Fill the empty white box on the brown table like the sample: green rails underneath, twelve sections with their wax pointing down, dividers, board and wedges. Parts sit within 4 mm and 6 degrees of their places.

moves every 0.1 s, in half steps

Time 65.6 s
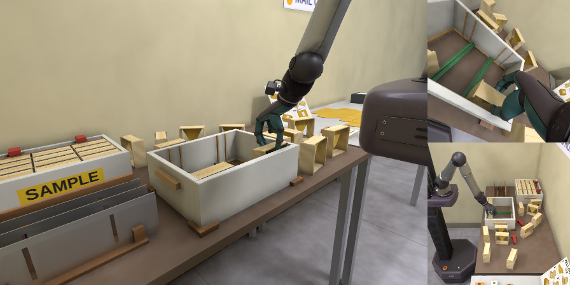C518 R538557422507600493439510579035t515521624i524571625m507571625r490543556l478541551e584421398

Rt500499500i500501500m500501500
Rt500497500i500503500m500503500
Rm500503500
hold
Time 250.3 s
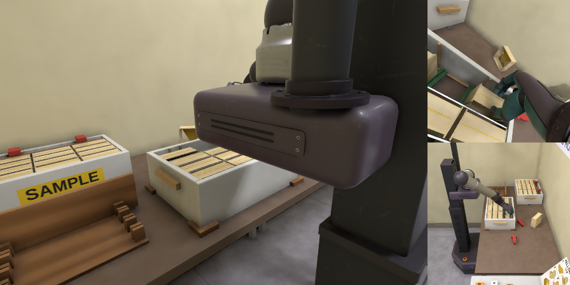C518 R513557454498600503439497579028t512519624i524562626m506562626r490541566l479539559e595447411

Rt503509499i499492497m500496497r500500497l500500498
Rt503511499m500495497
Rr500500497l501500497
Rr500500497
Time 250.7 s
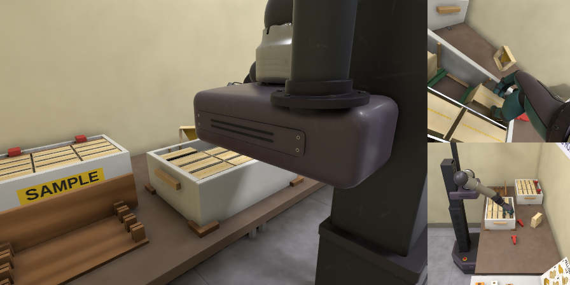C518 R513557454498600503439496579026t513520623i524561626m507561624r490540562l479540556e595447411

Rl501501498
Rr500500497l500500498
hold
Rr500501497l500500498
Rt503506500i499494499m500498500
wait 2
Rr500501501l500501501
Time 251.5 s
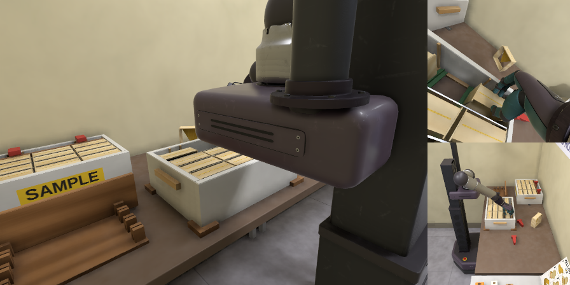C518 R513557454498600503439496579026t513520623i524562626m507561624r490542558l479541553e595448411

hold
hold
R503506497t501503500i499497499m500499500
R503494497t500499500i500499500m500499500r500499499l500499499
R503486497t500498500i500502500m500502500
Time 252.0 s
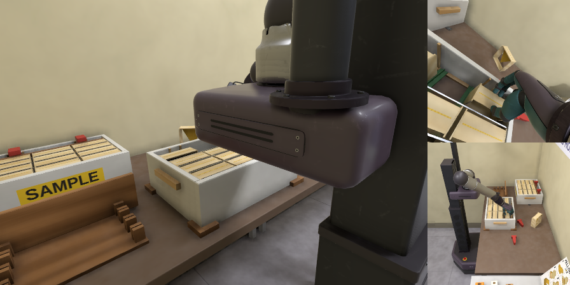C518 R513556454498600503439496579027t513520623i524562627m507561624r490541559l478541553e595447410

R504480495500500500500t500496500i500505500m500505500
R506478490t500493500i500513499m500513500r500500502l500500502
R509480487t501497501i500513499m500512501r500500504l500500503
Rt502502501i499508499r500499503l500500503
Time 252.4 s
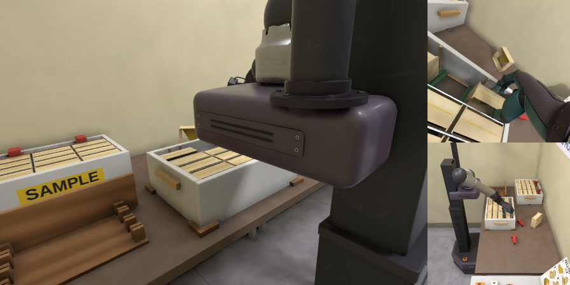C518 R514553453498600503439496579044t513515624i524575626m507573625r490541561l478540555e595443408

Rr500500502l500500503
R501498498r500500502
hold
Rr500500502l501500501
Rr500500502l501500501
hold
Rr500500502l500499501
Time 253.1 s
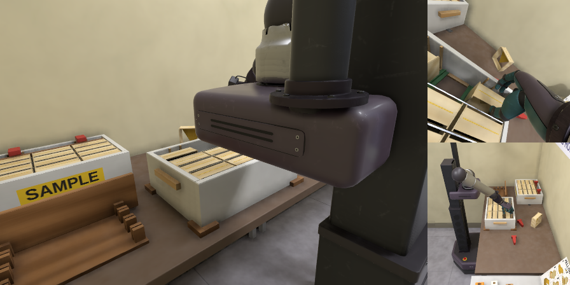C518 R514553452498600503439496579042t515518624i523576625m507575625r490541565l479540559e595442407

R497500497
hold
R497502497l500500501
hold
hold
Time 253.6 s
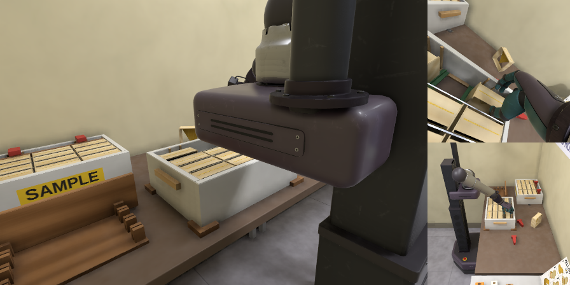C518 R514553452498600503439496579042t515518624i523576625m507575625r490541566l478539560e595442407

hold
R486492517498508499500t500498500i500502500m499503500
R467484538498518499500e466492534
R444482568500530500500
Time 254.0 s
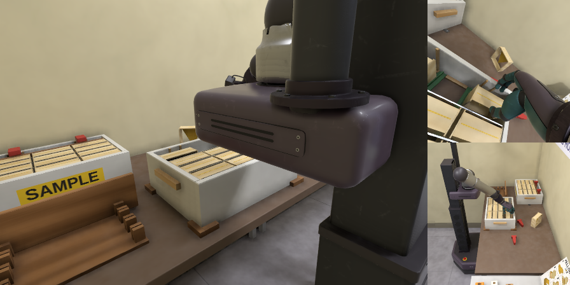C518 R512552455498600503442497581045t515517624i523577625m506577625r490541566l478539560e592441410

R427486588500542500500m500501500
R417492603500552500500e409526590
R410494610500558500500e395536594
R409498612500562500500e388544591
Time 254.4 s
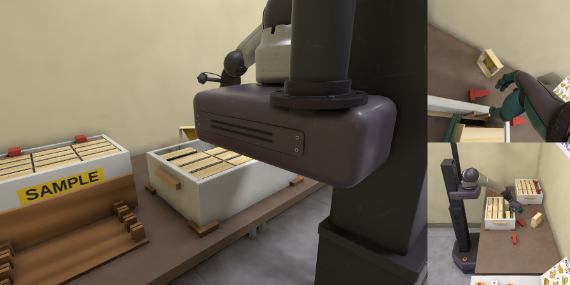C518 R499550472499600502467497594046t515516624i523577625m506578625r490541566l478539560e578445424

R408498613503560500500e379546583
R406502612503554500500e374554573
R407508610501546498500e377554560
R416516604500530500500e390558548
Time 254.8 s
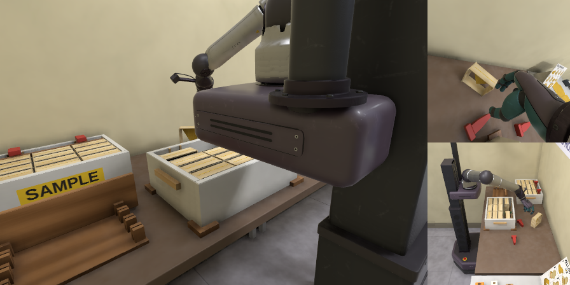C518 R483551492500600503499497600046t515516624i523577625m506578625r490541566l478539560e558453437

R426524592e408560537
R447532568503506500500e432556526
R466536545
R485526524
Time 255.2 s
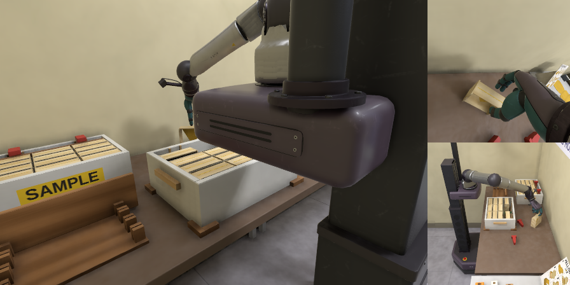C518 R473556505500600503506497600046t515516624i523577625m506578625r490541566l478539560e544462443

R495514509
hold
hold
hold
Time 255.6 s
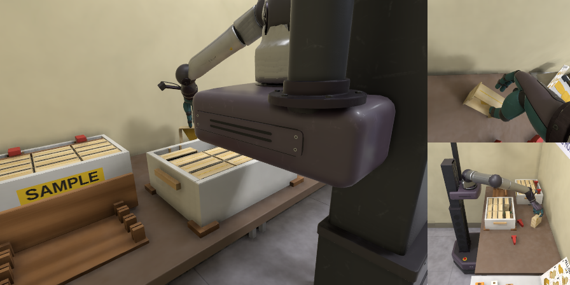C518 R472558507500600503506497600046t515516624i523577625m506578625r490541566l478539560e543464443

R501514498
R501526498
R501526498
R501512498500500500500
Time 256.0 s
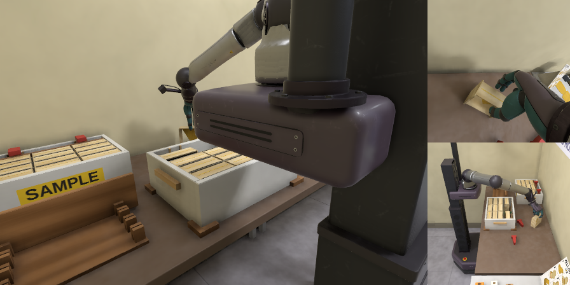C518 R472561507500600503506497600046t515516624i523577625m506578625r490541566l478539560e542466444

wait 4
R501498498
hold
hold
R501496498
hold
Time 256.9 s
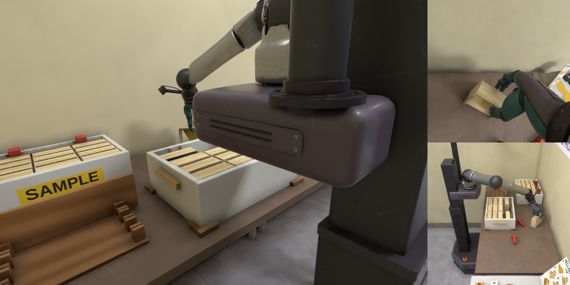C518 R472561507500600503506497600046t515516624i523577625m506578625r490541566l478539560e542466444

hold
hold
Rt500505500i500495500m500495500
hold
Rt500505500i500495500m500495500
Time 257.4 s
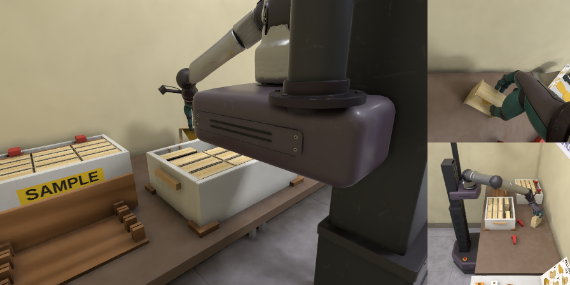C518 R472561507500600503506497600038t515520625i523573625m506574625r490541566l478539560e542466444

Rt500505500i500495500m500495500
Rt500499500i500498500m500495500
Rt500502500i500499500m500499500
Rt501508498i500498499m500498498r500500498l501500498
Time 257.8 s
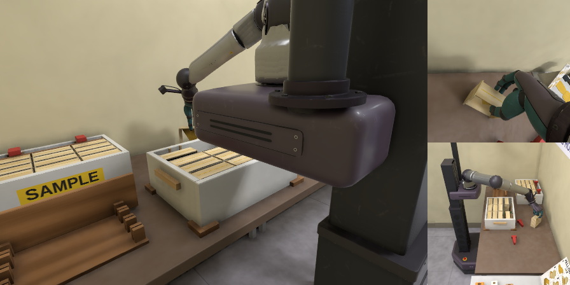C518 R472561507500600503506497600037t515520625i524572626m506572626r490541566l478539560e542466444

Rt501513497i500496499m500497498r500500497
Rt501513497i500495499m500496498l501500497
Rt501511498i499494499m500494499r499500497
Rr499500497l500500497
hold
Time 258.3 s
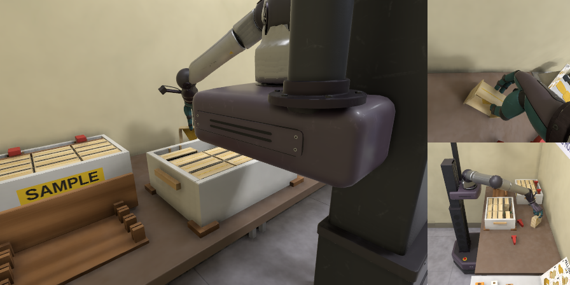C518 R472561507500600503506497600034t515522624i523572625m506572625r490540562l479539556e542466444

Rr500500497l500500498
R501498498l501501498
hold
R501482498r500501497l500501498
R501456498
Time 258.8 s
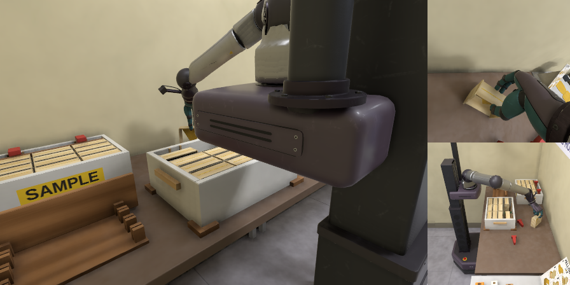C518 R472561507500600503506497600034t515522624i523572625m506572625r490541559l479540553e542466444

R501420498e515456489
R501386496t500511498r500501499l500501499e520440483
R504366483
R509358462
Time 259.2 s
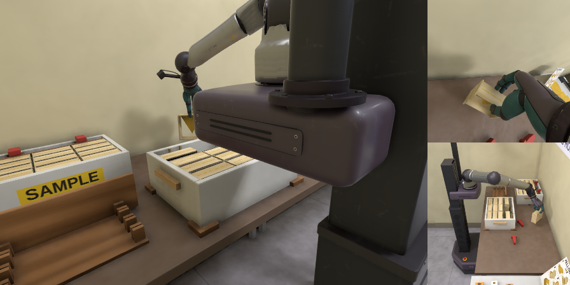C518 R472544506500600504506496600034t515522624i523572625m506572625r490542557l478541551e546456441

R516374432500494500500i500494499r500501499
R524402399498482499500e563414449
R533436373500468497500e578426443
R539466357501454496500e588438438
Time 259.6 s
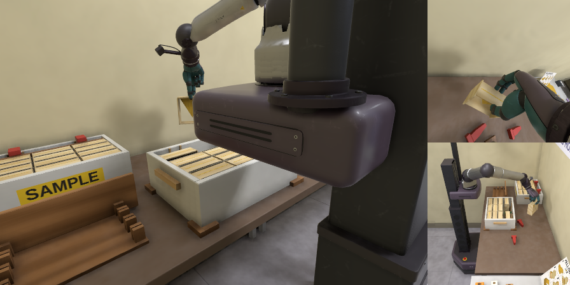C518 R476526492500600504498496600034t515522624i524571625m506572625r490543556l478542551e555440432

R541486348501442496500e590448432
R539498344500436494500e590456430
R539500344500434494500e585462426
R539502344498436496500e581466422
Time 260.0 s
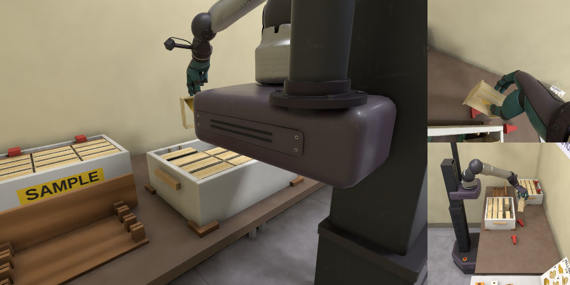C518 R482524466502600505463496593034t515522624i524571625m506572625r490543556l478542551e570432420

R538502348500446497500e571470424
R538504355498460499500e559474432
R531510376498474499500e543486450
R522516408
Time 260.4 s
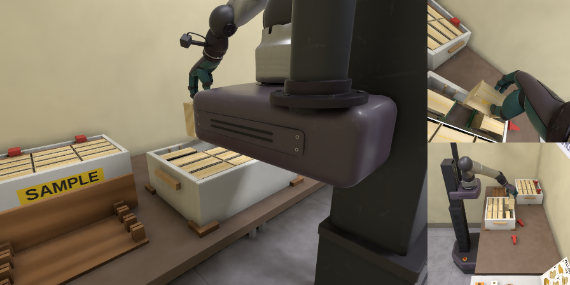C518 R489524442502600506440496580034t515522624i524571625m506572625r490543556l478542551e581427408

R513518442
R506512471
hold
hold
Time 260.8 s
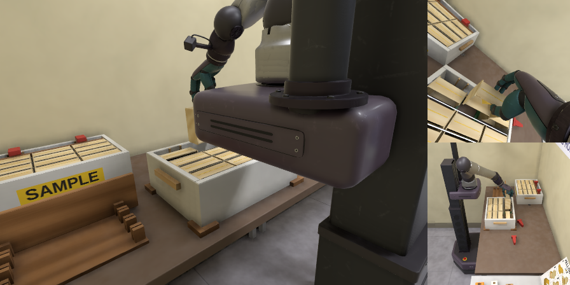C518 R490527435502600506439497579034t515522624i524571625m506572625r490543556l478542551e583428407

hold
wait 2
Rt502511498m500494498
R500500500
hold
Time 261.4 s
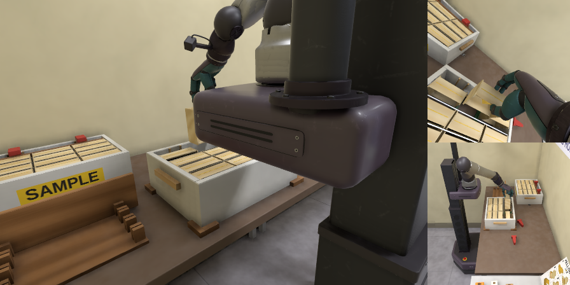C518 R490527435502600505439497579034t515522624i524571625m506571625r490543556l478542551e583428407

hold
hold
R500514500500498500500
R502532501
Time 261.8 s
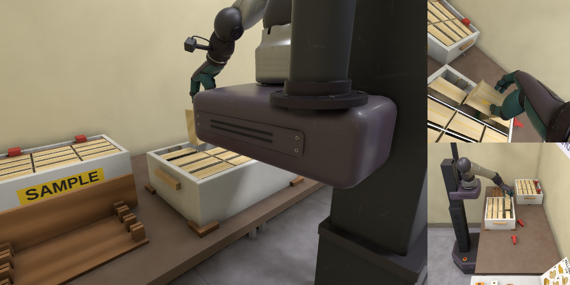C518 R490528435502600505438497578034t516522624i524571625m506571625r490543556l478542551e583429408

R502558501e507562553
R502576501e509588566
R502590501e507606572
R503594500e506608563
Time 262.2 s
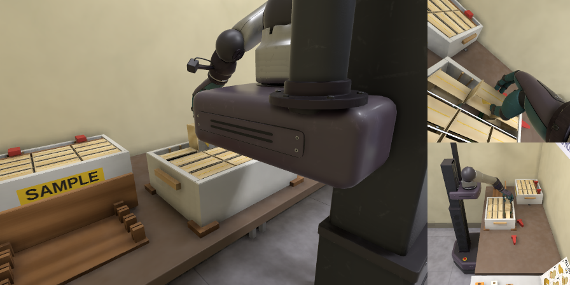C518 R490542435502600505438497578034t516522624i524571625m507571625r490543556l478542551e584442418

R501586498e502598552
R501570496e504582538
R501544496e502552523
Re502526510
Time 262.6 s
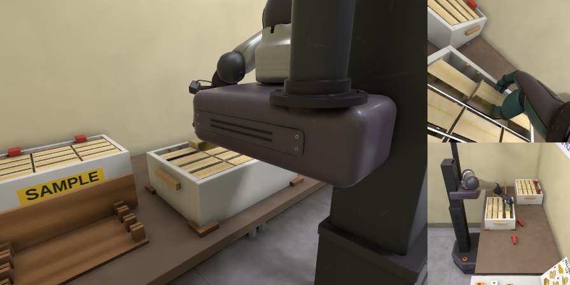C518 R491553435502600505438497578034t516522624i524571625m506571625r490543556l478542551e584456425

hold
hold
hold
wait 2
R500506500502498501500
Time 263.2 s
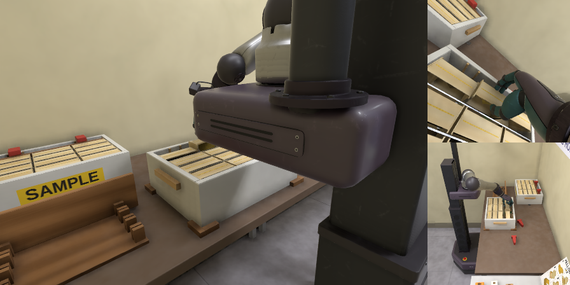C518 R491553435502600505438497578034t516522624i524571625m506571625r490543556l478542551e584458426

R500512500t500511498
R500512500500498503500
hold
R501502498497500503500
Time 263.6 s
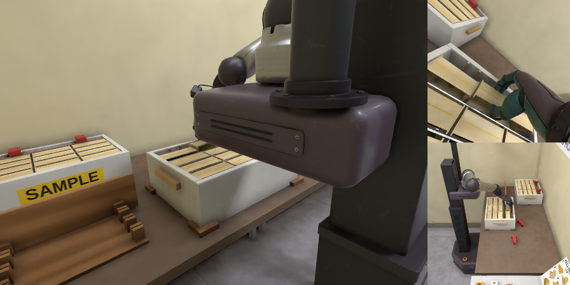C518 R491555436501600506437496578034t515522624i524571625m507571625r490543556l478542551e585460426

R500502497497500503500
R501502498497500503500
R501502498
R503504500496500502500
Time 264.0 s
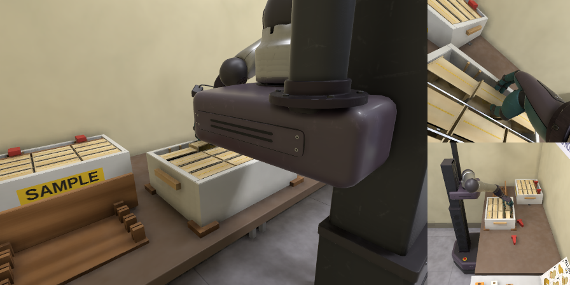C518 R491556436499600504437496578034t515522624i524571625m507571625r490543556l478542551e586460425

R506506500493500499500
R507506501490500497500
R507506501488500495500
R506504500490500494500
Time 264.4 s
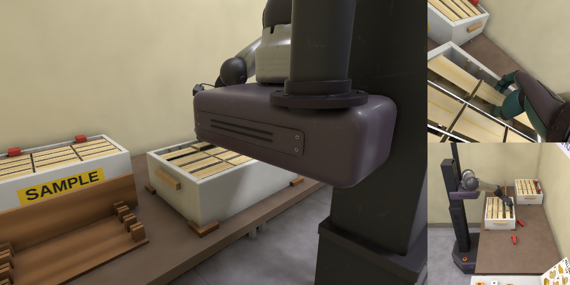C518 R492557436501600498437502578034t515522624i524571625m506571625r490543556l478542551e585457425

R503502500490500494500
R501502498
R501502498
R501502496498500499500
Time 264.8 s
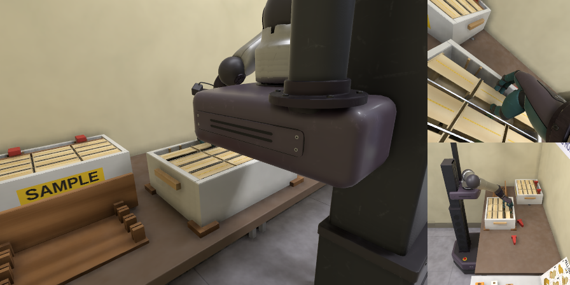C518 R492557436503600494437506578032t515523624i524570625m506570625r490543556l478542551e583454425

hold
Rt501507499i500497499m500497499r500500501
Rt501506499i500497499m500497499
Rt501507499i499496500
Rt501509498m500496499
R500502500t500504500i500498500m500498500
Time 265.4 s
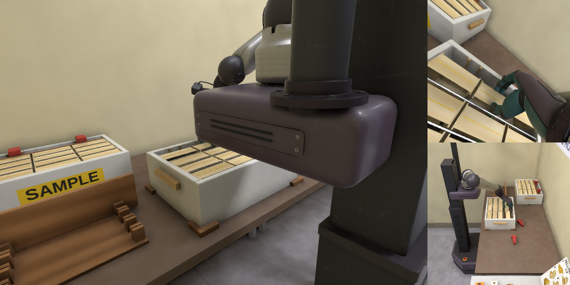C518 R492557435504600494437507578028t515526623i523569625m507569625r490542557l478542551e582453425

R500498500t500499500i501500499m499500500
R501498498506502502500t500497500i501502499m500502500
R502500494515502510500t500495500i500505500m500505500e539550491
R501500493518502513500
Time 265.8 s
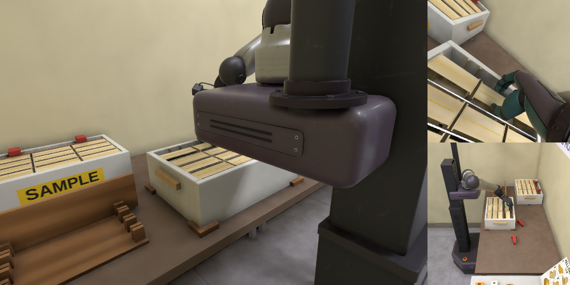C518 R492557435501600498438502578034t515523623i524572625m506573625r490542557l478542551e584455425

Ri500502500
hold
hold
Rt501498501
hold
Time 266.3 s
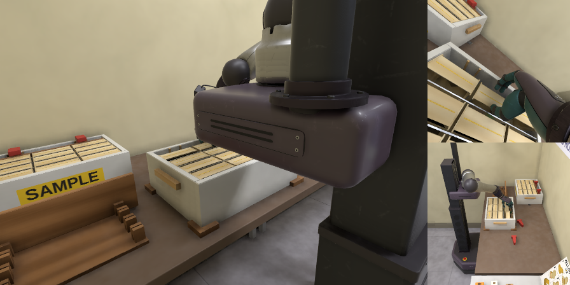C518 R492556435498600502438497578036t514522623i524573625m506574625r490542557l478542551e587460424

Rt501497501
hold
Rt502497500
R500500497
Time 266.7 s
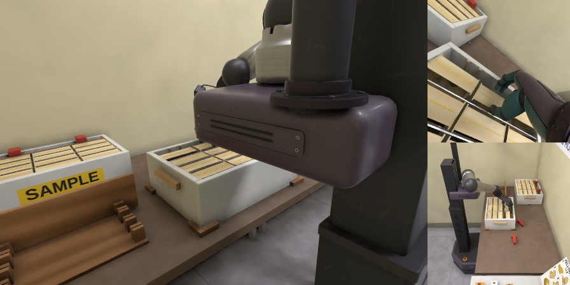C518 R492556435498600502438497578038t514521624i524573625m506574625r490542557l478542551e587460424

R500496497
R500494497t502499500
R498492499
R500492500t500501500i500501500r500499501l500499501
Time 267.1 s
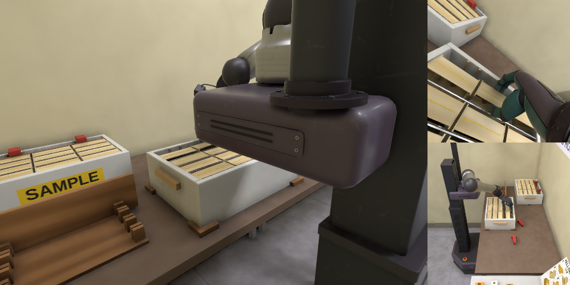C518 R492556435498600502438497578039t516519624i524573625m506574625r490542557l478542551e587459424

Rt499500500m500501500r500498503l500498504
Ri500502500r500497504l500499503
Rt499499501r500499506l501498503
Ri499501501l501499504
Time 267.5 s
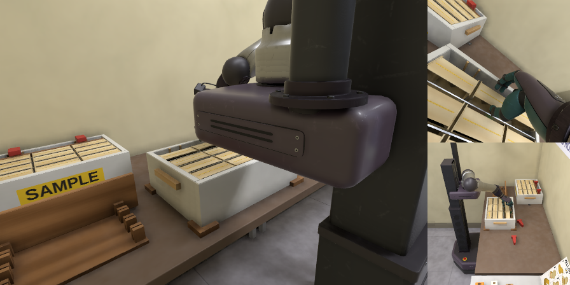C518 R492555435498600502438497578041t515519624i524575625m506575625r490540561l478540555e587458423

R500500497r500501503l501499504
R500506497t500499500m500501500r500500502l500501503
R500518497r500500502l500500502
R498522499e503532508
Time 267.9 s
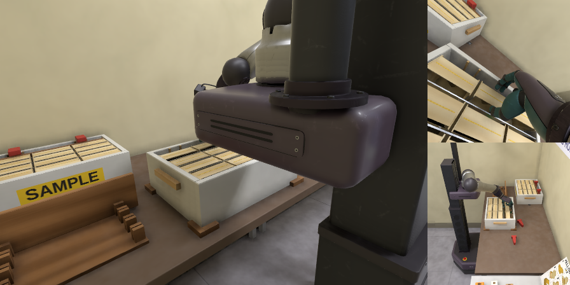C518 R492556435498600502438497578043t515518624i523575626m506576625r490540565l479539559e587460424

hold
hold
hold
hold
Rt500505500i500494500m500496500
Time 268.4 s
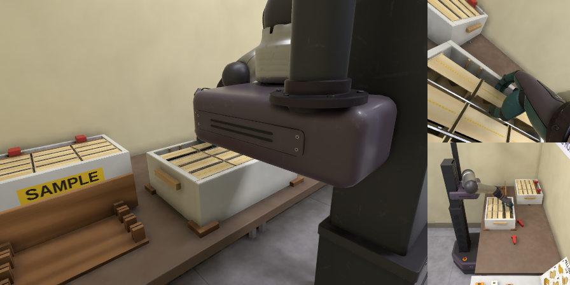C518 R492558435498600502438497578043t515518624i523575626m506576625r490540566l479539560e588463425

hold
Rt500505500i500494500m500496500
Rt500499500i500499499m500496500
Rm500495500
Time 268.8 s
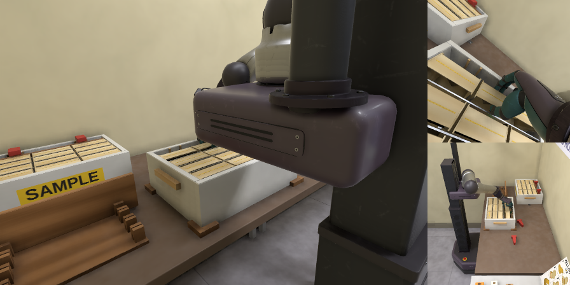C518 R492558435498600502438497578036t515520625i524571626m506572625r490540566l479539560e588463425

Rt500505499i500496499m500499500
Rt501511498i500494499m500499499r500500498l500501498
Rt501515497i500493499m500498499r500500497l501500497
Ri499493499m500496499l501501497
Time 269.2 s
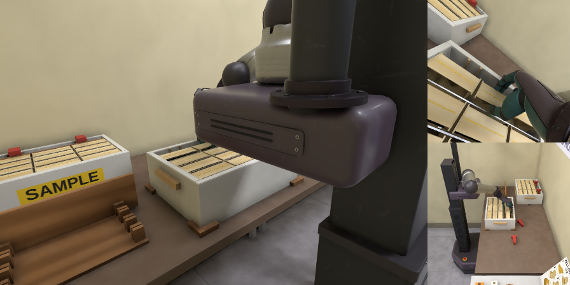C518 R492558435498600502438497578035t515521624i524570625m507572625r490540564l479539558e588463425

Rt501512498r500500497l501501497
Rr500500497
Rl500500498
Rr500500497l500500498
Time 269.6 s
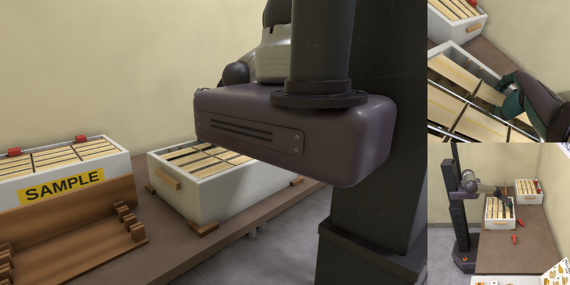C518 R492558435498600502438497578034t515521624i524570626m507572625r491540560l479540554e588463425

hold
R501498498r499501497l500501498
R501488498
R501474498
R500460497t502512498i499492498r500501499l500501498
